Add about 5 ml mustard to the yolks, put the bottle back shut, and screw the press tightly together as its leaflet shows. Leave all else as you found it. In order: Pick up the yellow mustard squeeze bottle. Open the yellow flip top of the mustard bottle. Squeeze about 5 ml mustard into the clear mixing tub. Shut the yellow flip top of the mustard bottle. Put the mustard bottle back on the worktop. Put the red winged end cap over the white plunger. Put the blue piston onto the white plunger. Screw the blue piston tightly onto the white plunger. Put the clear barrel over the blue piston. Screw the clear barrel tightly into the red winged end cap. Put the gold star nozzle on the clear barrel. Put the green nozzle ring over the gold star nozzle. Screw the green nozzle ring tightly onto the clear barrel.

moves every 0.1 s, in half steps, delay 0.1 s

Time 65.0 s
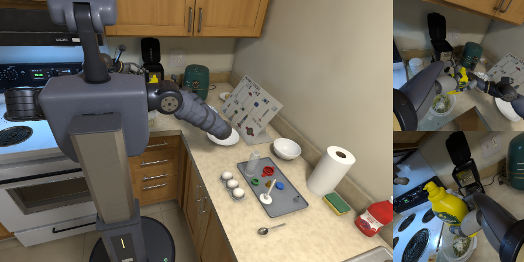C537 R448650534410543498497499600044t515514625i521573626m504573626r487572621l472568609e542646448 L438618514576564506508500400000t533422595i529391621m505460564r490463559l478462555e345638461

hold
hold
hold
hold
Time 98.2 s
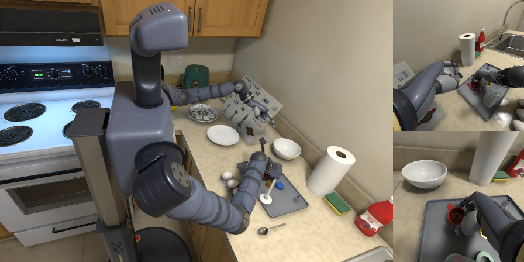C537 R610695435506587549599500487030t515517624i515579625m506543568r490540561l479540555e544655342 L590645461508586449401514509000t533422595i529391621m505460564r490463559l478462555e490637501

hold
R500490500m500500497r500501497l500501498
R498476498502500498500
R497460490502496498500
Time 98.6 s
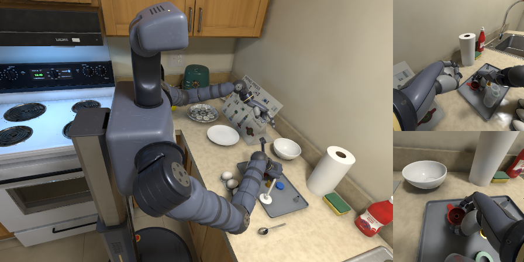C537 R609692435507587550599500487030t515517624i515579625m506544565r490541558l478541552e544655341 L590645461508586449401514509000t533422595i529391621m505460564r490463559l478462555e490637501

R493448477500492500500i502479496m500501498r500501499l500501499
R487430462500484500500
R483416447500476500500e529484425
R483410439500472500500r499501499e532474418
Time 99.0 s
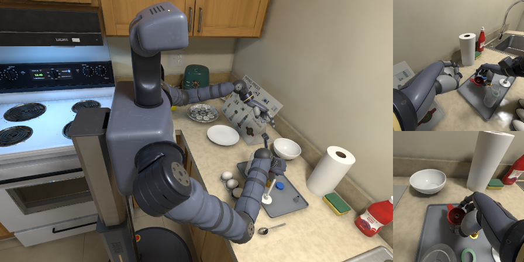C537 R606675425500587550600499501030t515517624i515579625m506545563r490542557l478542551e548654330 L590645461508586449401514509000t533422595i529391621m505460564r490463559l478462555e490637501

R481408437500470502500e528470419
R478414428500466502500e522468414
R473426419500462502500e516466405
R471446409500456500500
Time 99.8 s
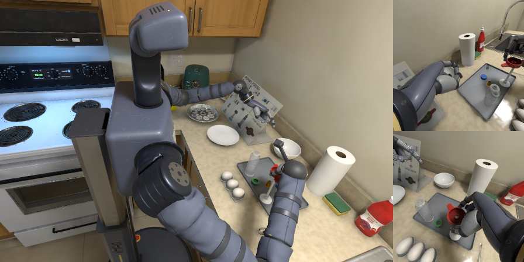C537 R595655393476587544587499550030t515517624i515579625m506545563r490542556l478542551e551642293 L590645461508586449401514509000t533422595i529391621m505460564r490463559l478462555e489637501

R499502492
hold
R500500500
hold
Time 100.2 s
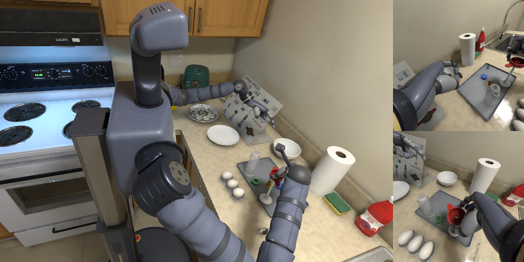C537 R595656392475587543586500551030t515517624i515579625m506545563r490542556l478542551e550642292 L590645461508586449401514509000t533422595i529391621m505460564r490463559l478462555e489637501

hold
hold
R498500500
hold
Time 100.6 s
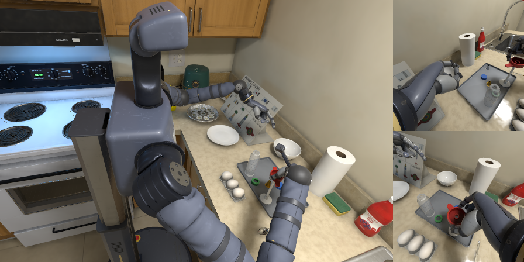C537 R595656392475587543586500551030t515517624i515579625m506545563r490542556l478542551e550642292 L590645461508586449401514509000t533422595i529391621m505460564r490463559l478462555e489637501

R500500498
hold
hold
R500504502
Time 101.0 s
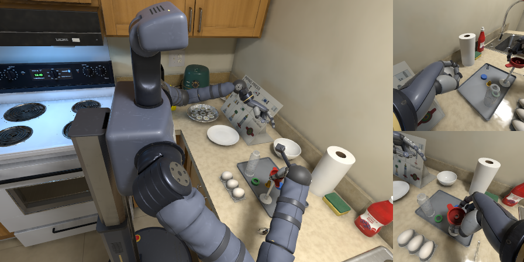C537 R595656392475587543586500551030t515517624i515579625m506545563r490542556l478542551e550642292 L590645461508586449401514509000t533422595i529391621m505460564r490463559l478462555e489637501

R502508502
R502514502
R500518500
R500520500
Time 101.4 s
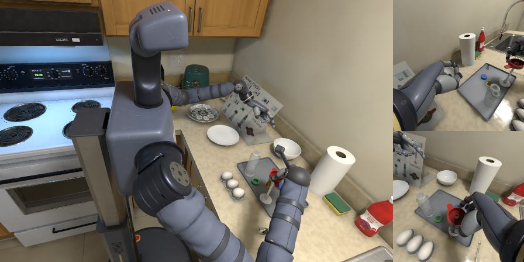C537 R595659393475587543586500551030t515517624i515579625m506545563r490542556l478542551e549643292 L590645461508586449401514509000t533422595i529391621m505460564r490463559l478462555e489637501

R500518500
R500514500
R500510500
R500506500
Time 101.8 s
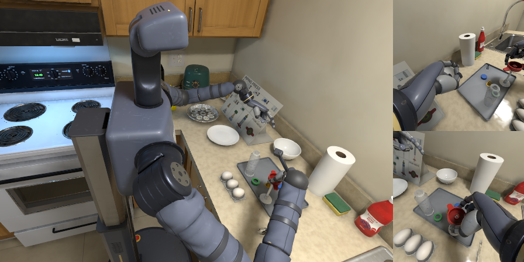C537 R595662393475587543586500551030t515517624i515579625m506545563r490542556l478542551e548644292 L590645461508586449401514509000t533422595i529391621m505460564r490463559l478462555e489637501

hold
hold
hold
R498518500
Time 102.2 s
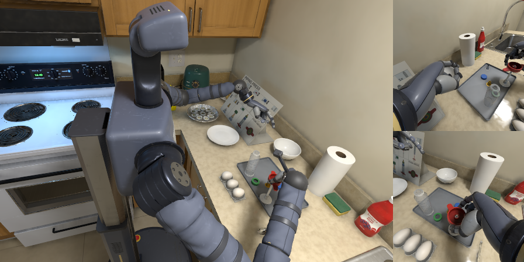C537 R595662393475587543586500551030t515517624i515579625m506545563r490542556l478542551e548644292 L590645461508586449401514509000t533422595i529391621m505460564r490463559l478462555e489637501

R498540500
R500562500
R502574500
R500572500
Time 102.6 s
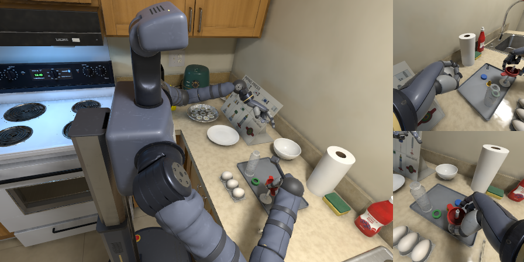C537 R595677393474587543586500551030t515517624i515579625m506545563r490542556l478542551e545648292 L590645461508586449401514509000t533422595i529391621m505460564r490463559l478462555e489637501

R498560500
R500544500
R500530500
R500522498
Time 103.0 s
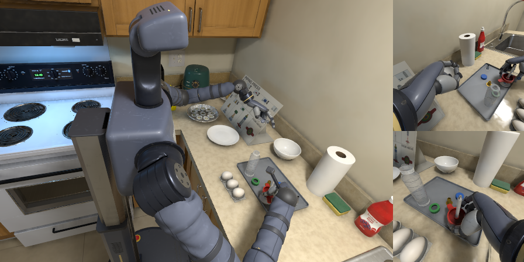C537 R595686393475586543586500551030t515517624i515579625m506545563r490542556l478542551e542652293 L590645461508586449401514509000t533422595i529391621m505460564r490463559l478462555e489637501

R500518498t502516498i501484498
R500510500t500505500i500495500
Rt500499500i500501500
Rt499498500i500502500
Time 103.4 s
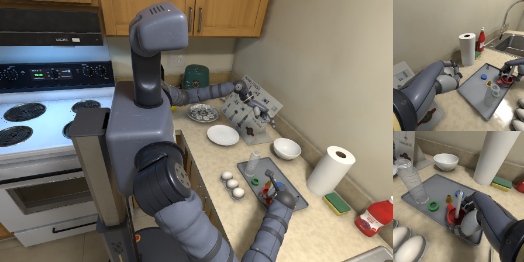C537 R596687393475587543586500551032t515515625i515580626m506545563r490542556l478542551e541652293 L590645461508586449401514509000t533422595i529391621m505460564r490463559l478462555e489637501

Rt500497500i501503500
Rt500497500i500503500
hold
Rt500497500i499500500m500499504r500500503l500499501
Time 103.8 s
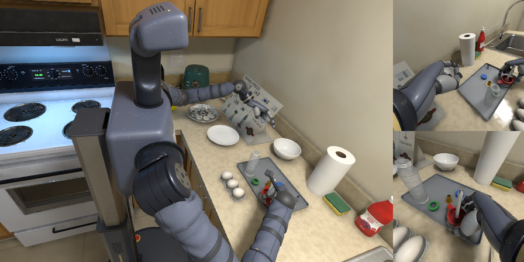C537 R595688393475587543586500551037t515512625i515584626m506545563r490542556l478542551e541652293 L590645461508586449401514509000t533422595i529391621m505460564r490463559l478462555e489637501

R500498500500502500500t500498500i500499500m500500506r500499504l501497503
R500500500500510500500t500499500m500500507r501497505l501498505
R498500498504516501500m500500506r500499506l501499503
R499504496523520509500m500499505l500500502
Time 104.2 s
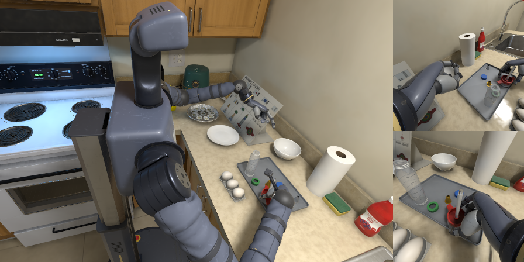C537 R595688393477586546589500545038t515511625i515583626m506544570r490540562l479539556e539654293 L590645461508586449401514509000t533422595i529391621m505460564r490463559l478462555e489637501

R499506494544520520500r500501503l500500502
R499510492553512524500m500500502r500500502
R503508490552504520500t500504500i500496500r500500502l501500503
R505504493533502511500i500495500
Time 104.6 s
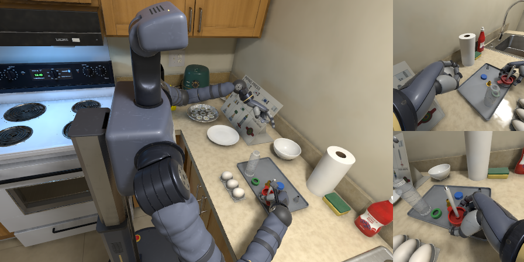C537 R595688392471560574593500536037t515511625i515582626m506543574r490540565l478539558e532658289 L590645461508586449401514509000t533422595i529391621m505460564r490463559l478462555e489637501

Rt500504500m500500501r500500501
R500500502t500504500i500495500l500500501
hold
Rt500512498i501488498m500500497r500500497l500500498
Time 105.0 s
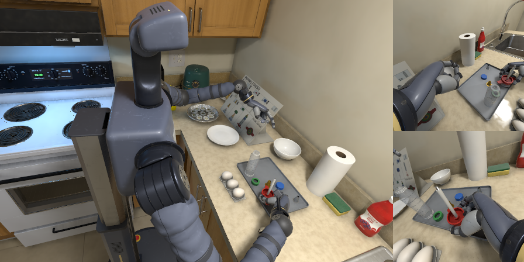C537 R596688392471556577593499536032t515514625i515579626m506543574r490540566l479539559e531658289 L590645461508586449401514509000t533422595i529391621m505460564r490463559l478462555e489637501

Rt501519497i502481497
Rt501520496i502480496m500500497r500500497
Rt501522496i502479496m500500497r500500497l501501497
Rm500500497r500500497
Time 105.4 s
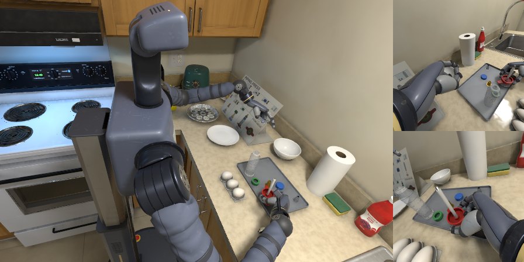C537 R596688392471556577593499536030t515515624i515577625m506544570r490540562l479540556e531658289 L590645461508586449401514509000t533422595i529391621m505460564r490463559l478462555e489637501

Rm500500497
Rt502521496m500500497r500500497l500500498
hold
Rm500500497r500501497l500500498
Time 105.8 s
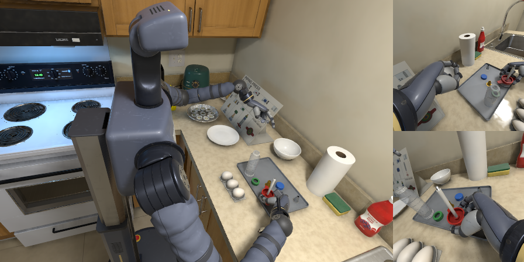C537 R596688392471556577593499536030t515515624i515577625m506544567r490540560l479540554e531658289 L590645461508586449401514509000t533422595i529391621m505460564r490463559l478462555e489637501

hold
Rm500500497r500501498l500501498
hold
hold
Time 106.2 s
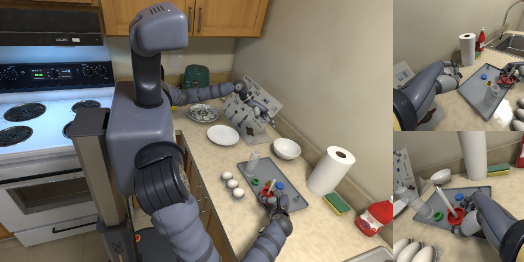C537 R596688392471556577593499536030t515515624i515577625m506544564r490541557l478541552e531658289 L590645461508586449401514509000t533422595i529391621m505460564r490463559l478462555e489637501

Rt501521496m500501499r500501499l500501499
hold
hold
hold
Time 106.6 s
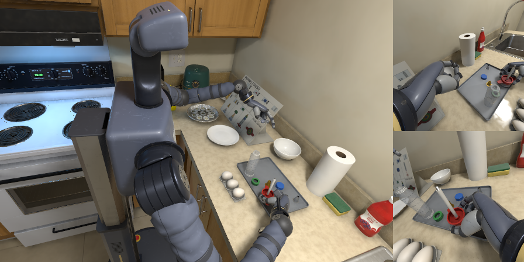C537 R596688392471556577593499536031t515515624i515577625m506544563r490542556l478542551e531658289 L590645461508586449401514509000t533422595i529391621m505460564r490463559l478462555e489637501

hold
hold
hold
hold
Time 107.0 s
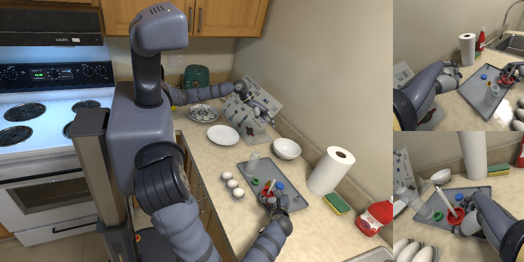C537 R596688392471556577593499536031t515515624i515577625m506545563r490542556l478542551e531658289 L590645461508586449401514509000t533422595i529391621m505460564r490463559l478462555e489637501

hold
hold
hold
hold
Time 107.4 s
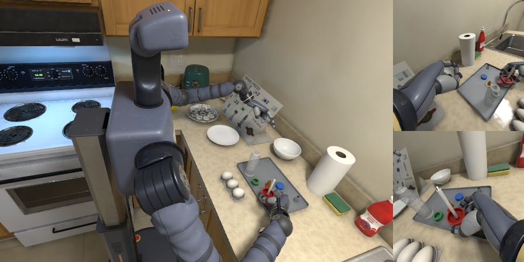C537 R596688392471556577593499536031t515515624i515577625m506545563r490542556l478542551e531658289 L590645461508586449401514509000t533422595i529391621m505460564r490463559l478462555e489637501

hold
hold
hold
hold
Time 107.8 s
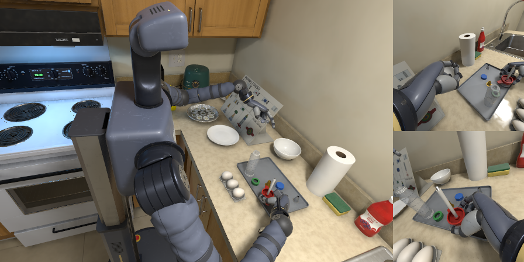C537 R596688392471556577593499536031t515515624i515577625m506545563r490542556l478542551e531658289 L590645461508586449401514509000t533422595i529391621m505460564r490463559l478462555e489637501

hold
hold
hold
hold
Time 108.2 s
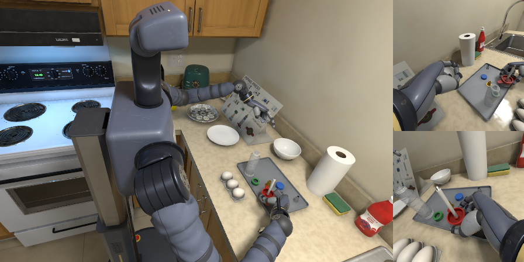C537 R596688392471556577593499536031t515515624i515577625m506545563r490542556l478542551e531658289 L590645461508586449401514509000t533422595i529391621m505460564r490463559l478462555e489637501

hold
hold
hold
hold
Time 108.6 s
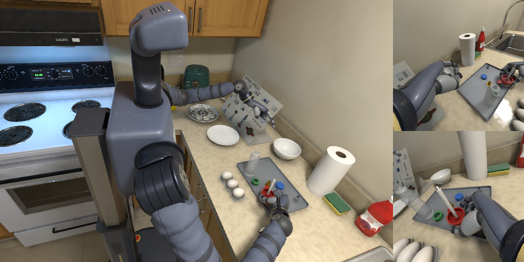C537 R596688392471556577593499536031t515515624i515577625m506545563r490542556l478542551e531658289 L590645461508586449401514509000t533422595i529391621m505460564r490463559l478462555e489637501

hold
hold
hold
Lt499505505i499500500m500501502
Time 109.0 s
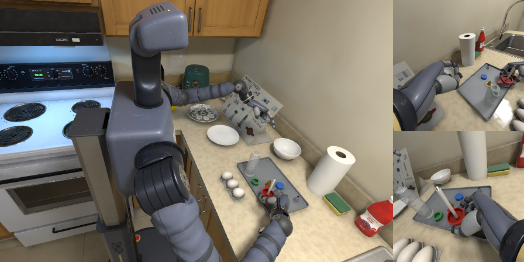C537 R596688392471556577593499536031t515515624i515577625m506545563r490542556l478542551e531658289 L590645461508586449401514509000t533422595i529391621m505460564r490463559l478462555e489637501

Lt497522520i498501501m500502516r500499501
Lt492548531i496503503m500481549l501500501
Lt488570526i496503502m500451557r500498505l501499503
Lt487563512i497503502m501439543r500499504
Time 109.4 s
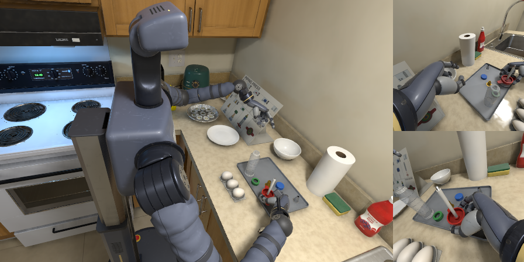C537 R596688392471556577593499536031t515515624i515577625m506545563r490542556l478542551e531658289 L590645461508586449401514509028t527463624i526392623m505447610r490462560l478462556e489637501

Lt489544500m501455516l501500502
Lt493524496m501478501r500500502l500500502
Lt496513497m500487499
hold
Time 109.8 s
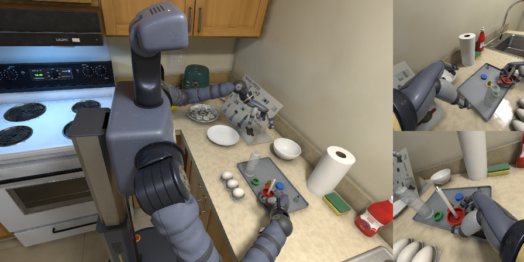C537 R596688392471556577593499536031t515515624i515577625m506545563r490542556l478542551e531658289 L590645461508586449401514509096t516509624i524394624m506399626r490461564l478462559e489637501

L506502489504496501500t499490500i499508501m500510499r500499502l501499501
L515504468510490503500t500485501i499512501m500511500
R500500500 L529508441516480504500i500512501m500512500
L542510417523472507500t500489500i500511500m500512500
